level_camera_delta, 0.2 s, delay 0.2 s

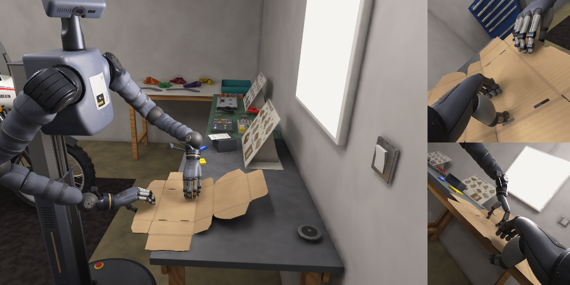R -257 682 1029, 60 74 29, 67 -67 33, 44, tips 15 17 124, 21 76 125, 4 76 126, -12 77 122, -27 79 110. L -94 669 1113, 0 100 0, 3 0 100, 45, tips 15 -15 125, 21 -75 125, 4 -76 125, -12 -77 122, -28 -79 109. Base. Camera 1487, 1 37 93, 100 -2 0

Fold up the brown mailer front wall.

R504497499500500500499t500500500i500500500r500500500l500500500 L499512501500500500496t499493499i500494500m500500500r500500500l500500500 B500500500
